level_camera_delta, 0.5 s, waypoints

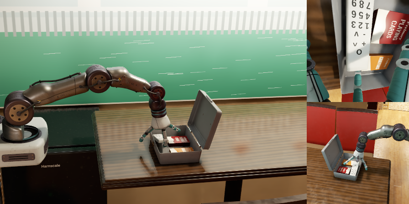R 64 766 1570, 18 98 5, 95 -16 -25, 119, tips 0 -93 106, 81 47 108, -10 6 123. Camera 1830, 1 35 94, 100 -3 0

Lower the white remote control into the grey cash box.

R500523497500500500497t500499500i499500499m503498498
